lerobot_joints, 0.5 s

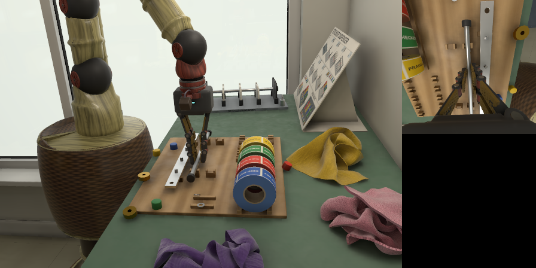R joints 29 1 30 107 1 42 -124, 437 -226 37, 0 1 -100, -100 -8 0, 11. Torso joints 88. Camera 690 -1101 450, -25 90 -36, 97 24 -7
{"j1.pos": 29.4, "j2.pos": 1.0, "j3.pos": 29.7, "j4.pos": 107.0, "j5.pos": 0.6, "j6.pos": 42.2, "j7.pos": -124.3, "grip.pos": 9, "t1.pos": 87.9}

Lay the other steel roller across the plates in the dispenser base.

{"j1.pos": 29.2, "j2.pos": -0.2, "j3.pos": 28.7, "j4.pos": 107.1, "j5.pos": 0.6, "j6.pos": 44.3, "j7.pos": -124.5, "grip.pos": 0, "t1.pos": 87.9}
